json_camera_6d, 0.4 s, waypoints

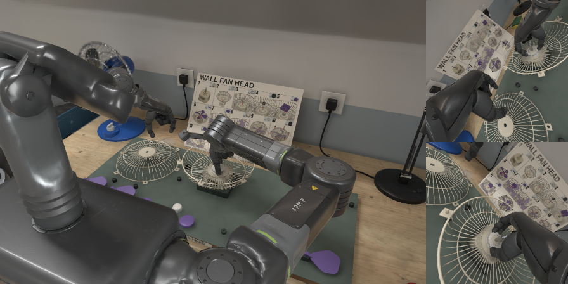R 14 78 1001, 0 83 55, 8 -55 83, 33, tips 10 21 124, 25 68 125, 7 72 126, -9 40 59, -21 40 53. L -172 -35 1037, 1 84 55, -90 25 -37, 32, tips 15 -14 124, 15 -79 125, 6 -43 74, -10 -40 66, -21 -39 59. Base. Camera 714, -1 -83 -55
{"right": {"position": [0.014, 0.078, 1.001], "rotation": [-0.997, -0.041, 0.066, 0.077, -0.553, 0.830], "gripper": 0.033, "thumb": [0.010, 0.021, 0.124], "index": [0.025, 0.068, 0.125], "middle": [0.007, 0.072, 0.126], "ring": [-0.009, 0.040, 0.059], "little": [-0.021, 0.040, 0.053]}, "left": {"position": [-0.172, -0.035, 1.037], "rotation": [0.442, 0.490, -0.751, -0.897, 0.249, -0.365], "gripper": 0.032, "thumb": [0.015, -0.014, 0.124], "index": [0.015, -0.079, 0.125], "middle": [0.006, -0.043, 0.074], "ring": [-0.010, -0.040, 0.066], "little": [-0.021, -0.039, 0.059]}, "base": [0.000, 0.000, 0.000]}

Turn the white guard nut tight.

{"right": {"position": [0.017, 0.079, 1.001], "rotation": [-0.994, -0.056, 0.098, 0.112, -0.544, 0.832], "gripper": 0.018, "thumb": [0.022, 0.046, 0.118], "index": [0.022, 0.058, 0.122], "middle": [0.006, 0.057, 0.121], "ring": [-0.010, 0.042, 0.057], "little": [-0.021, 0.041, 0.052]}, "left": {"position": [-0.172, -0.035, 1.037], "rotation": [0.442, 0.490, -0.751, -0.897, 0.248, -0.366], "gripper": 0.032, "thumb": [0.015, -0.014, 0.124], "index": [0.015, -0.078, 0.126], "middle": [0.006, -0.043, 0.074], "ring": [-0.010, -0.040, 0.066], "little": [-0.021, -0.039, 0.060]}, "base": [0.000, 0.000, 0.000]}
